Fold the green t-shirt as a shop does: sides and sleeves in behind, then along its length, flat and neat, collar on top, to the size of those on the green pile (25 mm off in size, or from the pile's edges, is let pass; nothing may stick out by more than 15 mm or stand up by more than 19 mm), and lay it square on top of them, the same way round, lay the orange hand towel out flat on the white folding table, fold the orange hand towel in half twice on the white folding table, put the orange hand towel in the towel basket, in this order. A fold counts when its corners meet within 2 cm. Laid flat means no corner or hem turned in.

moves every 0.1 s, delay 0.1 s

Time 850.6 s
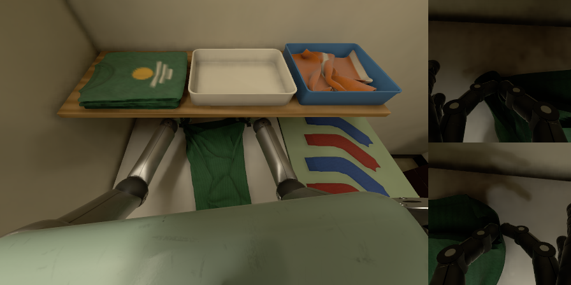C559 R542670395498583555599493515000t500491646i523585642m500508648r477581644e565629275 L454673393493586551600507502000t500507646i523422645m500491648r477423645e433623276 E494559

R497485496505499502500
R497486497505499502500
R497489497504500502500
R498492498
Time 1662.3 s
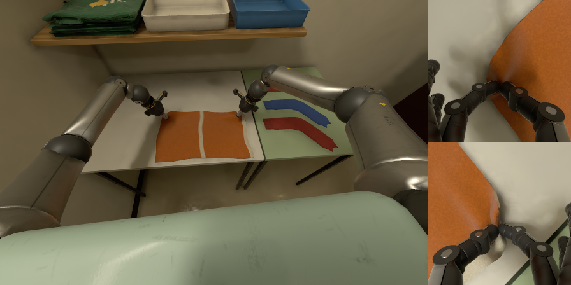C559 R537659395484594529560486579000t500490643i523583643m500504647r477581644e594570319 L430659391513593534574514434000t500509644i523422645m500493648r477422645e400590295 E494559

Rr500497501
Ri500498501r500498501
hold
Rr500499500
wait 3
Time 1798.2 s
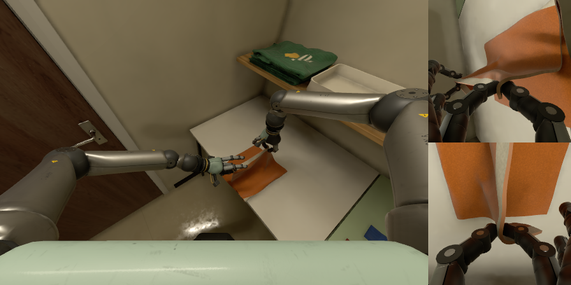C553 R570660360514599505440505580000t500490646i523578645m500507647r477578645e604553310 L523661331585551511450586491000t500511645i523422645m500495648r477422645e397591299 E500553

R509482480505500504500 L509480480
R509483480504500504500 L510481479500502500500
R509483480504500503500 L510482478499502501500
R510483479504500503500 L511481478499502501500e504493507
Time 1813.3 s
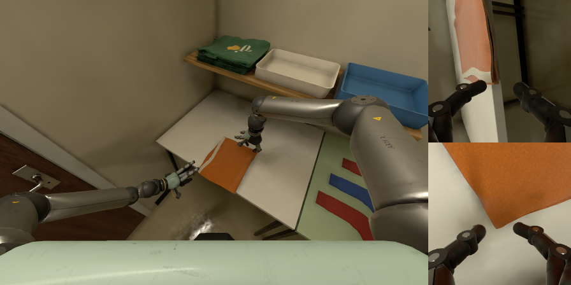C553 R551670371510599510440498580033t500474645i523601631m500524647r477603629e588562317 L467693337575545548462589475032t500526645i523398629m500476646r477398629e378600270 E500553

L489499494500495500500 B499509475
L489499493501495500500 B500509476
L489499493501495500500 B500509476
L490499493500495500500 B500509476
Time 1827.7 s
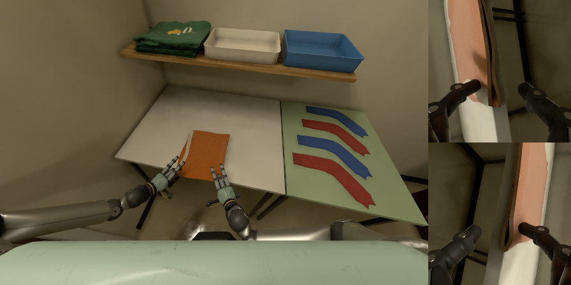C553 R505681325471545584485411543044t500469645i523601631m500530646r477603629e597625260 L452680336559545567471589466045t500532645i523398629m500469647r477398629e367592258 E500553

hold
Rm500498500 Lm500502499
R500500498 L501500499
R500501497 L500500498
R500501496 L500500497
R499500495m500498500 L500500496
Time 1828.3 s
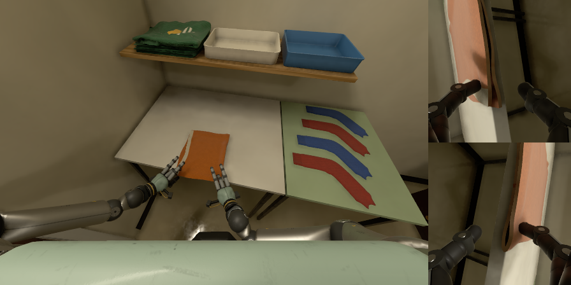C553 R505681324471545584485411543045t500469645i523601631m500531647r477603629e597625259 L452680335559545567471589466044t500532645i523398629m500470647r477398629e367592258 E500553

R499499494m500497500 L500500496
R499499494 L500499497
R500499495 L500499497
R500499496m500496500
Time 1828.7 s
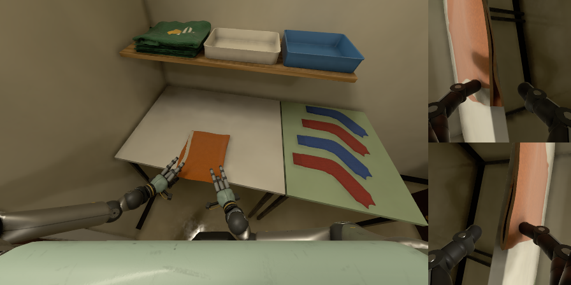C553 R505681322471545584485411543045t500469645i523601631m500531647r477603629e596626258 L452680334558545567471589466045t500532645i523398629m500469647r477398629e367592257 E500553

L501499498
R500500498
Lm500503500
hold
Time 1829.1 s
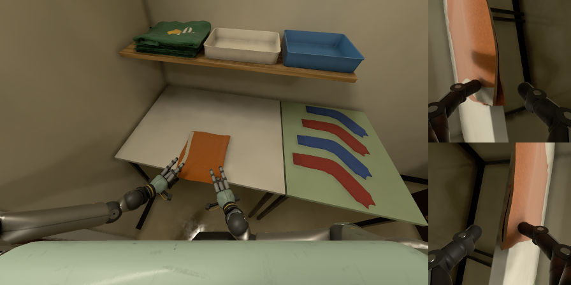C553 R505681322471545584485411543044t500469645i523601631m500530647r477603629e596626258 L452680334559545567471589466044t500532645i523398629m500470647r477398629e367591257 E500553

Rm500496499
hold
R501498499 L500498499
R501496499 L500496499
R500495501m500497499 L502494501
R500495504 L503494504
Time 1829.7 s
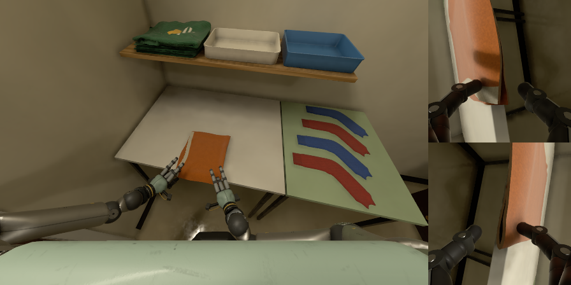C553 R505680321471545584485411543042t500469645i523601631m500528647r477603629e596626258 L452679334559545567471589466043t500532645i523398629m500471647r477398629e367591257 E500553

R499496505m500500499 L504496505m500499500
R500497506m500502500 L504498505
R500498505m500503501 L503499504m500498500
L502499502
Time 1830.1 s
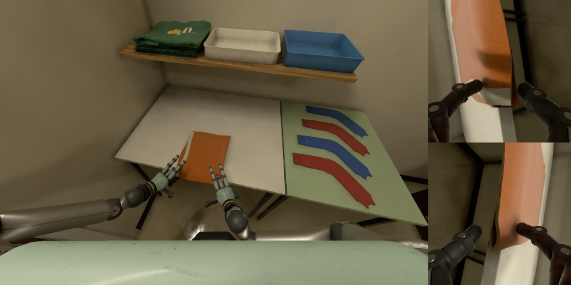C553 R504679324471545584485411543042t500469645i523601631m500528646r477603629e596626259 L453678336558545567471589466043t500532645i523398629m500471647r477398629e367591258 E500553

hold
hold
R500498498t500502500i500502498m500498500 L501498499t500498500m500502500
R500498497t500505500m500495500 L500498498t500495500m500505500
R500498497m500495500 L500497498
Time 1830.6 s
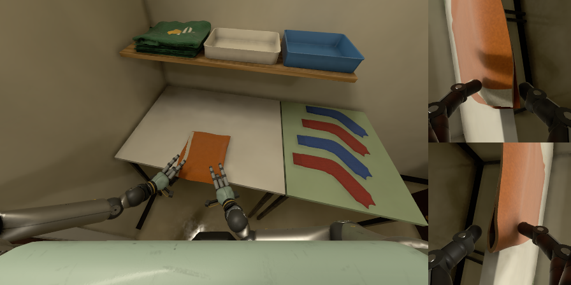C553 R504679324471545584485411543042t500469645i523601631m500529647r477603629e596626259 L453678337559545567471589466043t500531645i523398629m500471647r477398629e367591258 E500553

R501497498t500505500i500502498m500495500 L500497498t500495500m500505500
R501497498t500505500m500495500 L501497498t500495500m500505500
R501498499t500505500m500495500 L501497498t500495500m500505500
R501498498t500505500m500495500 L500497498t500495500m500505500
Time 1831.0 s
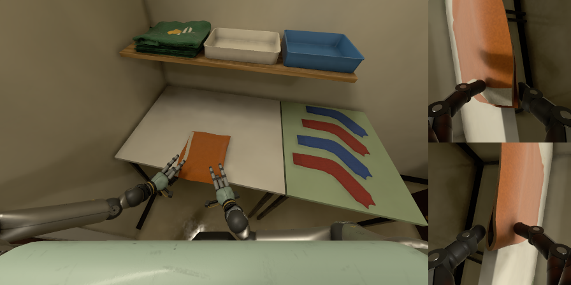C553 R504678323471545584485411543031t500475645i523600631m500523647r477603629e597626259 L453677336559545567471589466031t500526645i523398629m500477647r477398629e367590258 E500553

R501497498t500505500m500495500 Lt500495500m500505500
R501497498t500505500m500495500 L500498498t500495500m500505500
Rt500505500m500495500 L500497498t500495500m500505500
R500498498t500505500m500495500 L500497498t500495500m500505500
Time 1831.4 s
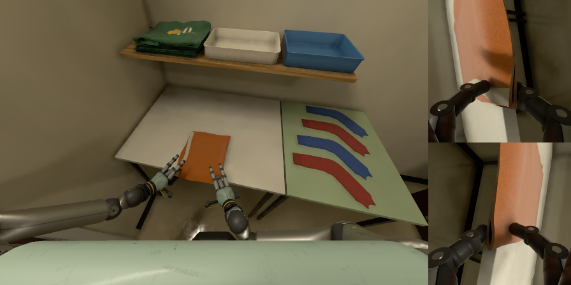C553 R504677323471545584485411543020t500480645i523600631m500518647r477603629e597626258 L453676335559545567471589466020t500520645i523398629m500482647r477398629e366590257 E500553

R500497498t500505500m500494500 L500497498t500495500m500505500
R500497498t500505500m500494500 Lt500495500m500505500
R501498498t500505500m500494500 L500498498t500495500m500505500
Rt500505500m500494499 L501498498t500495500m500505500
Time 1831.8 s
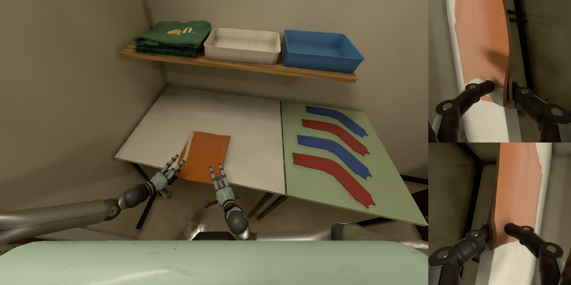C553 R504676323471545584485411543009t500485645i523600631m500512647r477603629e597626258 L453676335559545567471589466010t500515645i523398629m500487647r477398629e366589257 E500553

R501499498t500505500m500493499 L501498499t500495500m500506500
Rt500505500m500492499 Lt500495500m500507499
R501499499t500506500 Lt500494500m500508499
Rt500506499m500497498 Lt500494499m500509498
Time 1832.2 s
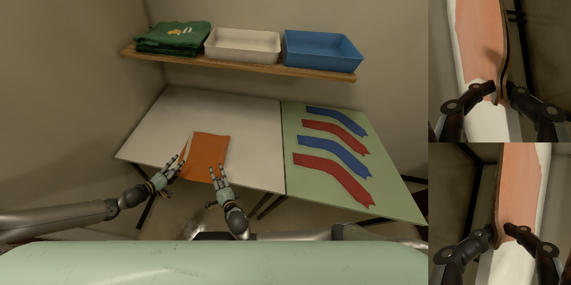C553 R504676322471545584485411543005t500488646i523600631m500511649r477603629e597626258 L453675335559545567471589466004t500512646i523398629m500490648r477398629e366589257 E500553

Rt500508497i500502498m500486494r500499501 Lt500497499m500505498
Rt500520489i500499500m500467481r500495504 Lt500484492i500503502m500525487r500503502
Rt500530480i500497503m500452465r500494505 Lt500473484i500506505m500541472r500506505
Rt500533477i500494504m500449459r500494505 Lt500465477i500506505m500550459r500506505
Rt500532478i500495504m500450460r500494505 Li500506505r500506505
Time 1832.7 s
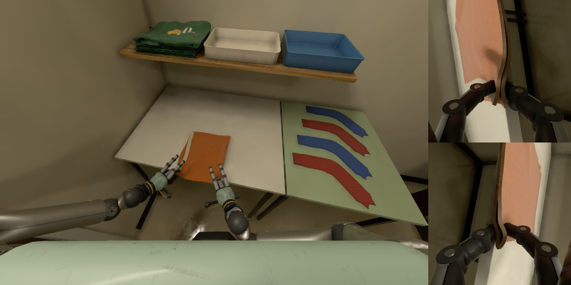C553 R504676322471545584485411543001t500491645i523596635m500510648r477598633e597626258 L453675335559545567471589466001t500510645i523402633m500491647r477402633e366589257 E500553

Ri500494504r500494505 Li500506505m500548461r500506505
Ri500493504r500493505 Li500507505r500507505
Ri500495504r500493504 Li500507504r500507504
Ri500494504r500495504 Li500507504r500507504
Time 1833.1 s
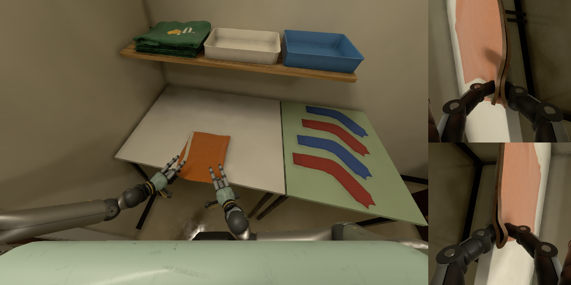C553 R504676322471545584485411543001t500491645i523589640m500510648r477591638e597626258 L453675335559545567471589466000t500510645i523408638m500492647r477408638e366589257 E500553

Ri500494504r500494504 Li500507504r500507504
Ri500497502r500493504 Li500507504r500507504
Rr500497502 Li500507504r500507504
Ri500501499
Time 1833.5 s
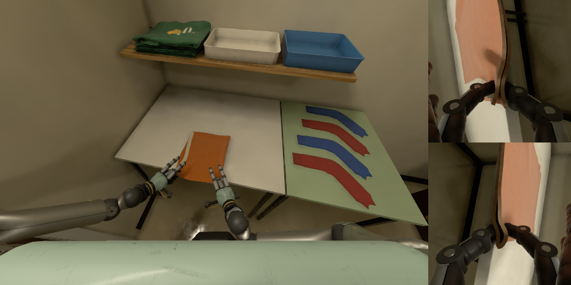C553 R504676322471545584485411543001t500491645i523585643m500510648r477583643e597626258 L453675335559545567471589466000t500510645i523418643m500492647r477418643e366589257 E500553

Ri500501499r500499500 Li500504502r500504502
Rr500500499
Ri500498501
R501499499499500500500r500498501 L501498499
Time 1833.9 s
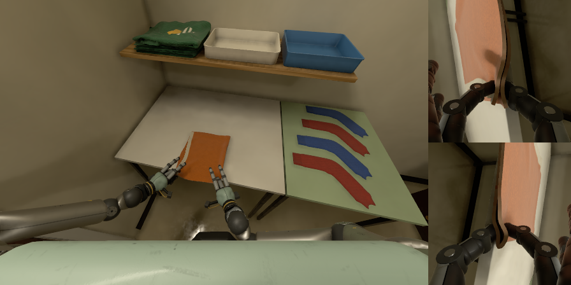C553 R504676322471545584485411543001t500491645i523585642m500510648r477583643e597626258 L453675335559545567471589466000t500510645i523421645m500492647r477421645e366589257 E500553

R501494500498501500500r500495502e501498505 L501492499499500502500i500501500r500501500
R501488501496501499500i500498501 L501486500497499503500
R501484502495501499500 L501483502496499503500
R501483502495501499500r500498501 L501482503496500503500
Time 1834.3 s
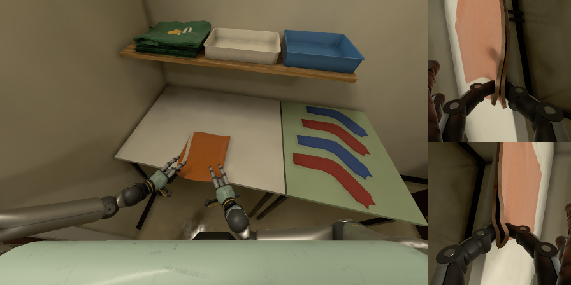C553 R504673323472549583485413546001t500491645i523583643m500510648r477579645e597625259 L453672335557548567469587463000t500510645i523422645m500492647r477422645e364587257 E500553

R501482503495501499500i500499500 L502482503496500503500
R501481504495501499500 L502482504495499503500
R502481506494502499500i500498501 L502481506495498503500
R502481508494502499500i500497501e499496512 L502481507495498504500e497486507
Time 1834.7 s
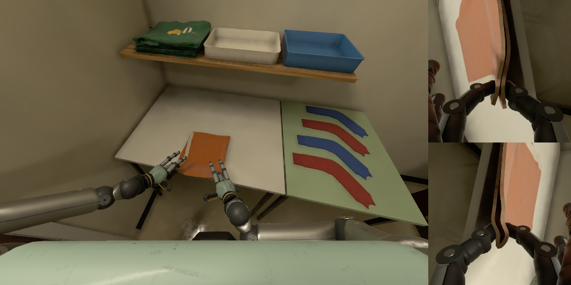C553 R505664325474557578485418554001t500491645i523581644m500509647r477577645e598624262 L453663337553556563465583456000t500510645i523422645m500492647r477422645e362580257 E500553

R502481510493502499500e498495514 L503481509494498504500
R503481512493503499500e498496514 L503481512493498503500
R503482513493503500500i500499500 L503481513493498503500
R503483513493503500500 L504482513493498504500
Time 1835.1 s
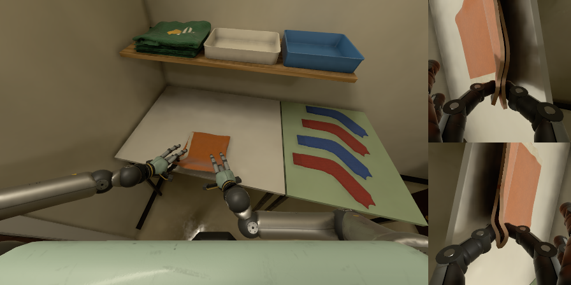C553 R505658329477564574485423562001t500490645i523578645m500509647r477577645e597622266 L454657341549563560463577448000t500510645i523422645m500492647r477422645e361576260 E500553

R504483514492504500500 L504482514493497504500
R503483516492504500500 L504483515493496503500
R504484517492504500500 L504485516492496503500
R505486517492505501500 L505486517492496503500
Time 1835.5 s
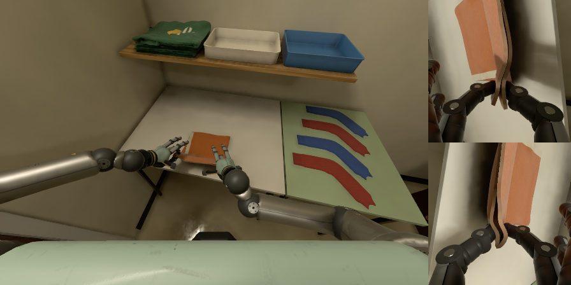C553 R507650337482573566490432572001t500490645i523578645m500509647r477577645e594625265 L456649349543573554462568438000t500510645i523422645m500492647r477422645e364574269 E500553

R505490516492505501500 L504489517493496503500
R505492516493504500500 L504491516493497503500
R505494517493504500500 L504493516493497503500
R505495517494504501500 L504494515494496503500
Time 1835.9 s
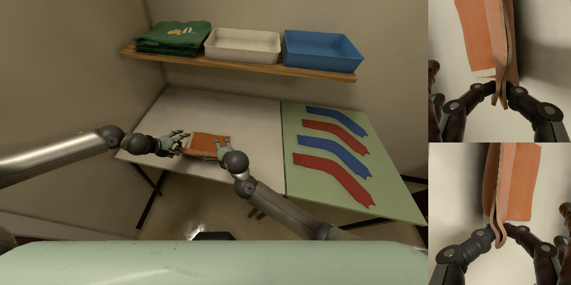C553 R508647344485579559494439579001t500490645i523578645m500509647r477577645e583631259 L457646355538579549463561430000t500510645i523422645m500492647r477422645e368573277 E500553

R504496515494504501500 L504495514494496502500
R504495514494505501500 L503495513494496502500
R504496514495505501500 L503496513495497502500
R504497514495504501500 L504497513495497502500
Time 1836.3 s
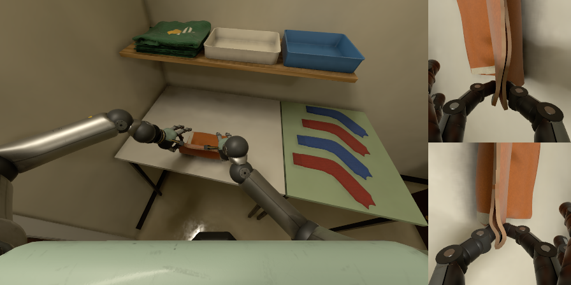C553 R510646351487585552501448585001t500490645i523578645m500509647r477577645e570633261 L459644362533584543466553422000t500510645i523422645m500492647r477422645e375573288 E500553

R504497513495503501500 L503498511495497502500
R504497512496503501500 L503497511496497501500e513495516
R503499507497502500500m500452461 L502498506497498501500
hold
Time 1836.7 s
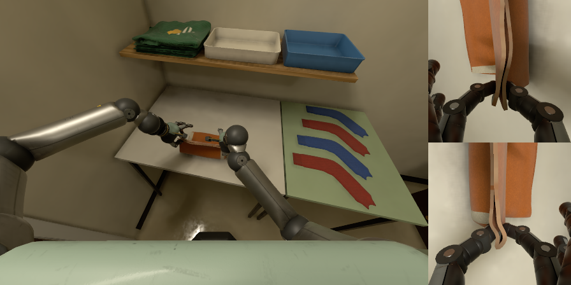C553 R511645356488587547505453588001t500490645i523578645m500509647r477577645e564633264 L460644366530587539468548418000t500510645i523422645m500492647r477422645e379572293 E500553

hold
hold
L500499499
hold
